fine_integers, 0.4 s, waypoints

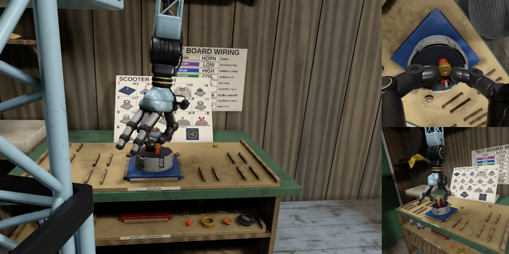R 510 -78 110, -9 5 -99, -87 48 11, 13, tips 0 -20 158, 30 114 165, 0 17 160, -30 114 166. Camera -281 -303 405, 95 15 -28, 16 -99 4
51017,-7795,10998,15636,-26587,-1444,1313,0,-1951,15776,3034,11418,16462,0,1692,16034,-3034,11419,16553

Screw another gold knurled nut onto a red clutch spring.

50983,-7599,10998,6135,-30531,-1667,0,0,-553,14957,3034,10379,17132,0,-688,14608,-3034,10391,17228
